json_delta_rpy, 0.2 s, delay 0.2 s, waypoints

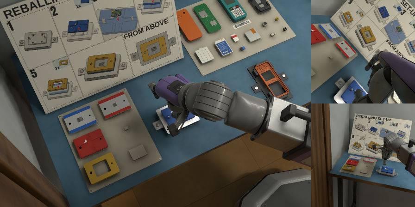R 615 290 70, 0 -1 -100, 100 -3 0, 29, tips 15 14 109, 15 81 110, 7 36 87, -9 31 78, -18 32 70. Base. Camera 360 587 931, 29 -30 -91, -65 -76 4

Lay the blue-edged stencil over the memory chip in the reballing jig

{"arm": {"position": {"x": 24.9, "y": 30.3, "z": 1.0}, "rotation": {"roll": 0.4, "pitch": -0.2, "yaw": 13.0}, "grip": 0.40, "thumb": {"thumb_x": -0.2, "thumb_y": -5.4, "thumb_z": 5.9}, "index": {"index_x": -0.1, "index_y": 4.7, "index_z": 5.8}, "middle": {"middle_x": 0.0, "middle_y": 0.1, "middle_z": 0.1}, "ring": {"ring_x": 0.0, "ring_y": -0.1, "ring_z": -0.3}, "little": {"little_x": 0.3, "little_y": 0.2, "little_z": 0.5}}}
